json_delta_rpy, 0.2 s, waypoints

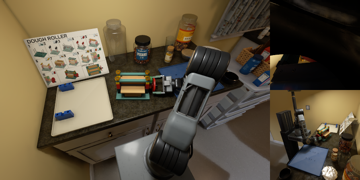R 430 -130 48, 43 87 -23, -83 28 -48, 87. Base. Camera 12 142 602, 59 -20 -78, -32 -95 0

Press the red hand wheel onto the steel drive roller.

{"arm": {"position": {"x": 1.6, "y": 4.7, "z": 0.1}, "grip": 0.81}}
